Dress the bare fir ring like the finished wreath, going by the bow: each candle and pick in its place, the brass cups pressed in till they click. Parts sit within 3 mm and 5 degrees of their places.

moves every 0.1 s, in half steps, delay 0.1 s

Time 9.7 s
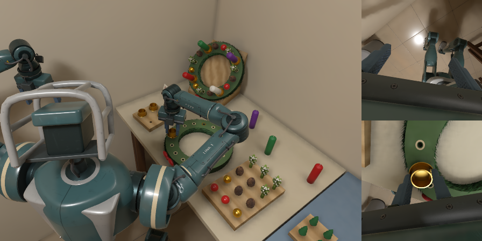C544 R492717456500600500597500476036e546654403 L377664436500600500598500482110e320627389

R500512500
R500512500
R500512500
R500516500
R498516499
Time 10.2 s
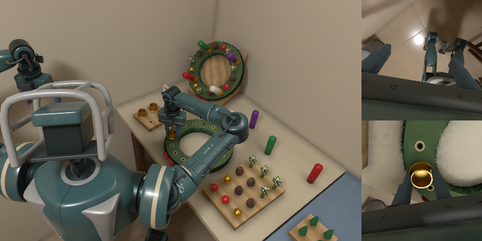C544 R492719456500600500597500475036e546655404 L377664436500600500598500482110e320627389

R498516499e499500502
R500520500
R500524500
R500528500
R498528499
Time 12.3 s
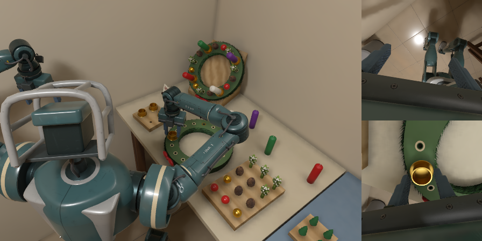C544 R492717456500600500597500475045e546654403 L377664436500600500598500482110e320627389

R486464534500506500500
R478474557500510500500
R472486574500514500509
R468496584498518499500
R466500587500520500500
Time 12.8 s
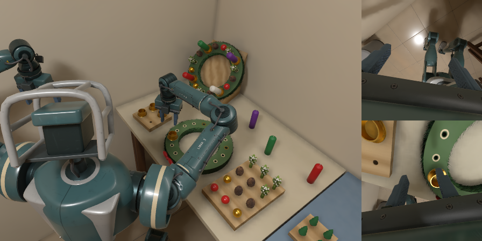C544 R485711472500600499594500465054e533653414 L377664436500600500598500482110e320627389

R466506587501518498500e417510549
R469510582501516498500e412514546
R474516571502514501500
R479524555502510501500
R487526535
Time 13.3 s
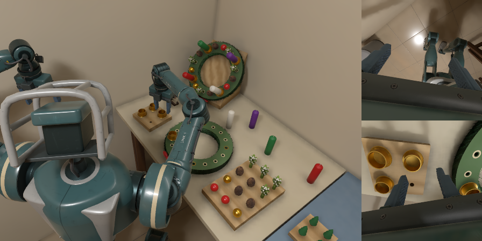C544 R477714492499600499588500452054e511658425 L377664436500600500598500482110e320627389

R494524517501502498500
R500514504
hold
R502500501
hold
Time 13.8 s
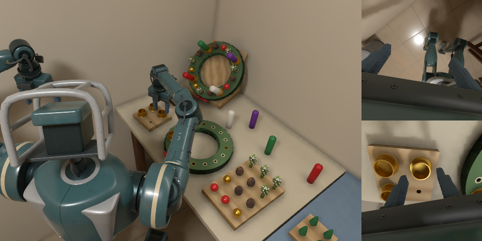C544 R477717494500600499587500451054e509660426 L377664436500600500598500482110e320627389

hold
R502516501
R502532504502502501500
R501532503
R499520502
R500508500
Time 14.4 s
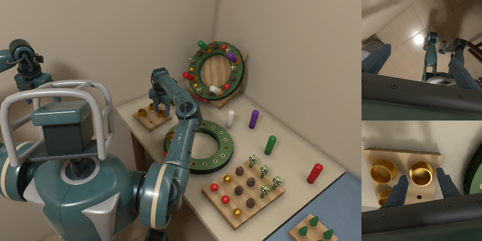C544 R477723494500600500587500450054e509663426 L377664436500600500598500482110e320627389

hold
R500500500500500500474
hold
hold
hold
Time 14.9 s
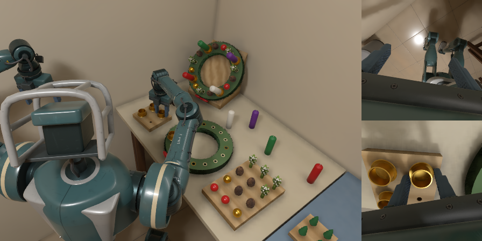C544 R477723494500600500587500450038e509663426 L377664436500600500598500482110e320627389

hold
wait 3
R500492500
R500482500
R500468500
R502458497
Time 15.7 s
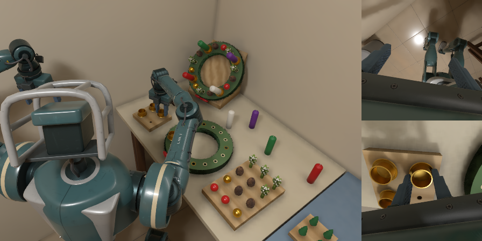C544 R477721494500600500587500450037e509661426 L377664436500600500598500482110e320627389

R517454487
R536458473
R559470459
R575482448
R583492441
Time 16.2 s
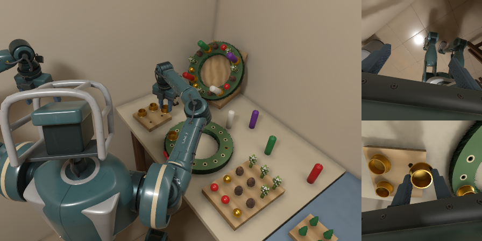C544 R486711488500600500587500451037e524655419 L377664436500600500598500482110e320627389

R584496439e587482442
R584498439e579486439
R584498439
R586498439
R586498439
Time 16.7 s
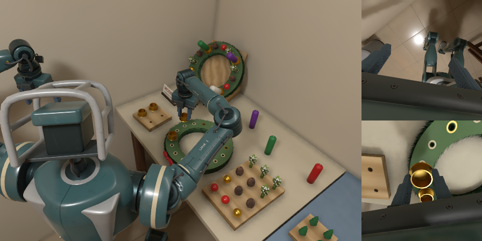C544 R509710471500600501587501451037e546653402 L377664436500600500598500482110e320627389

R584498439
R584498439
R585496441
R583498441
R583500441e536512425
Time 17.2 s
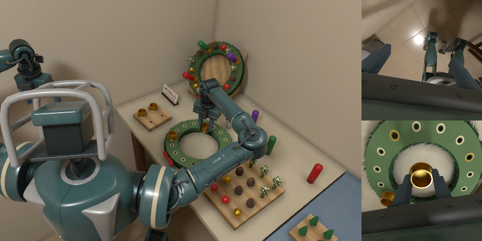C544 R532709455500600501587500450037e561657382 L377664436500600500598500482110e320627389

R581504443
R567516450499498502500
R554526461
R530530479498500499500
R512528493
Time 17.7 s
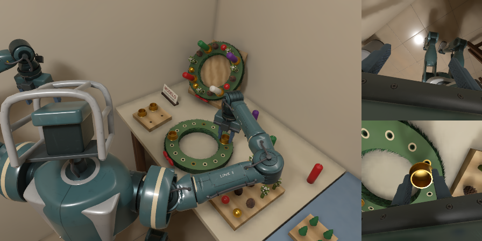C544 R551712442499600500587501451037e566662368 L377664436500600500598500482110e320627389

R503518499
R500506500
hold
hold
hold
hold
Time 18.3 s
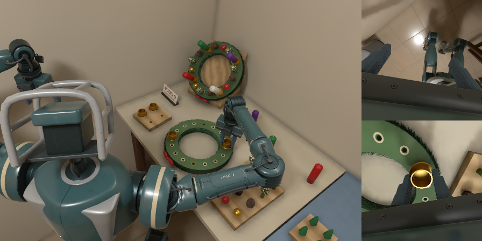C544 R551716442500600500587500451037e566663368 L377664436500600500598500482110e320627389

hold
R501500503
R501504506
R501508503
R500510500
R500510500
R500510500
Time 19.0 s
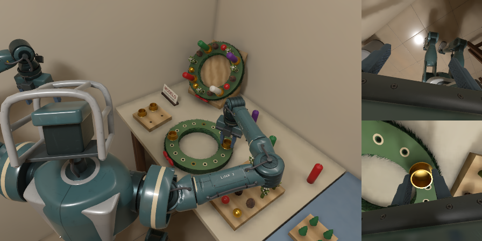C544 R551718443500600500587500451037e566663369 L377664436500600500598500482110e320627389

R500512500
R500516500
R501518498
R500520500
R500518500
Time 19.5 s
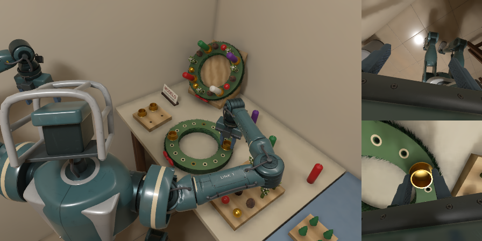C544 R551719443500600500587500451037e566664368 L377664436500600500598500482110e320627389

R500522500
R500526500
R500530500
R501532498
R499534497
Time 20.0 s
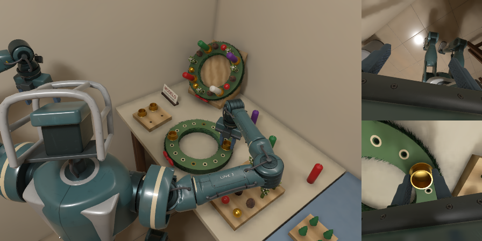C544 R551720443501600501587500451037e567664369 L376664436500600500598500482110e320627389

R499536497
R499536497
R499538497
R499536497
R500502500499500502500
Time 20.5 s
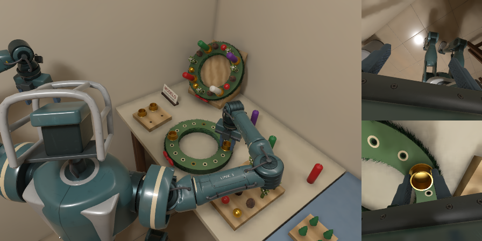C544 R551722443501600502587500451037e567665368 L376664435500600500598500482110e320627389

hold
R500502500 L502500501
hold
hold
hold
R499500497497500501510
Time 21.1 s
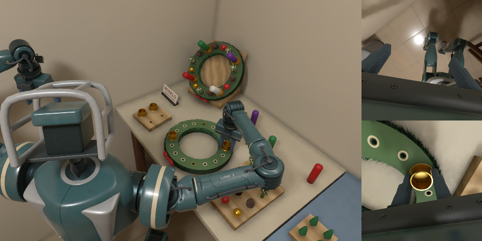C544 R551722443500600501587500451037e567665368 L377664436500600500598500482110e320627389

R499496497497500501508
hold
R499494502
R500484500
R496468502
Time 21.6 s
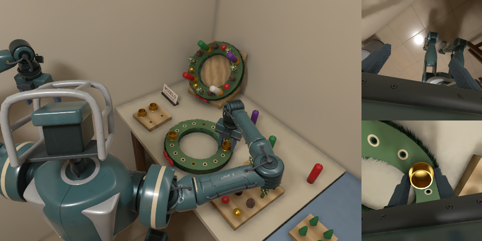C544 R551720442500600500587500451045e567664368 L377664436500600500598500482110e320627389

R482452510
R462446523
R434456536
R413472547e472466563
R405490553
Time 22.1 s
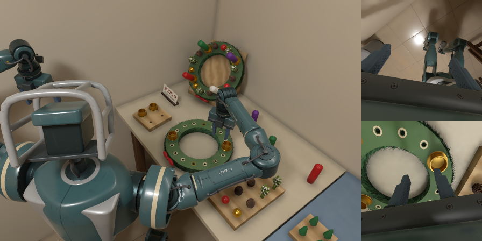C544 R538709450500600500587500451045e562658378 L377664436500600500598500482110e320627389

R404498555500500500509
R403502552
R400504553
R402506554
R402504554e436488571
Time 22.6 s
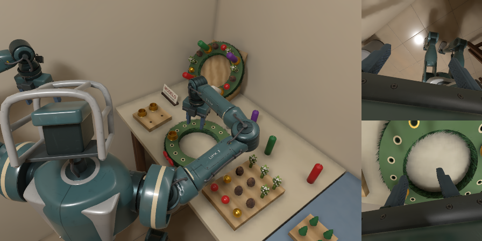C544 R511709464500600499587500451054e549654399 L377664436500600500598500482110e320627389

R403504552e427486570
R403504552
R403506552
R400504553
R403504552
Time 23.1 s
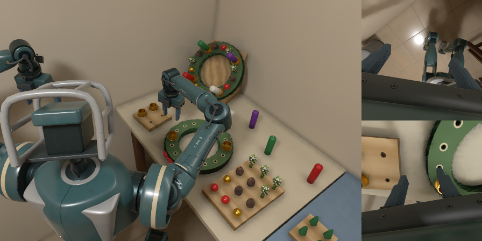C544 R484710478500600499587500451054e528653417 L377664436500600500598500482110e320627389

R403504552
R405506553
R406508551
R415514548
R428522539
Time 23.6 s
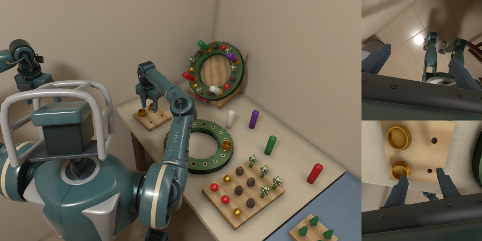C544 R459713492499600499587500451054e497659427 L377664436500600500598500482110e320627389

R453528525
R480528513
R496518507
hold
hold
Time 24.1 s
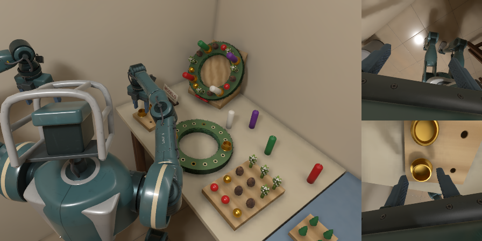C544 R452718495500600499587500451054e486664428 L377664436500600500598500482110e320627389

hold
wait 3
R499500502
hold
hold
hold
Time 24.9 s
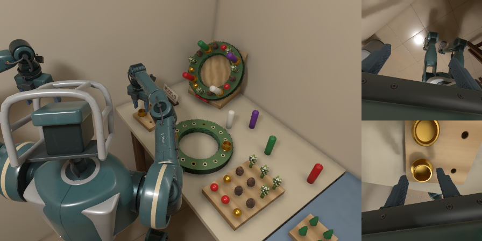C544 R452718496499600499587500451054e486664428 L377664436500600500598500482110e320627389

R501514498
R501528498501502498500
R503528499
R500518500500500500500
R500510500
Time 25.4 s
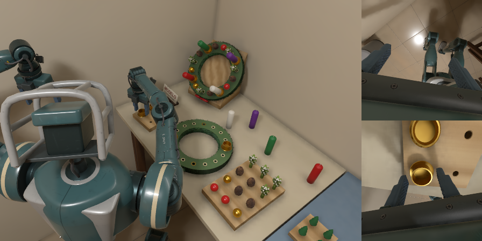C544 R452723495500600500587500450054e487666429 L377664436500600500598500482110e320627389

hold
hold
R500500500500500500474
hold
hold
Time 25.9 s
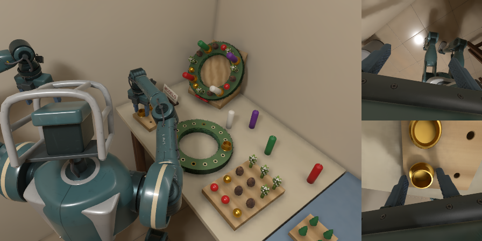C544 R452724495500600500587500451044e487667429 L377664436500600500598500482110e320627389

hold
hold
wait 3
R500492500
R500482500
R500466500
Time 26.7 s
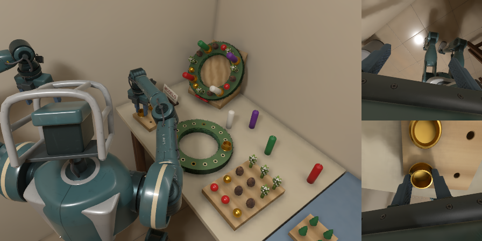C544 R452722495500600500587500451037e487666429 L377664436500600500598500482110e320627389

R502456497
R515446484
R529442466
R546454446e602446482
R556472431
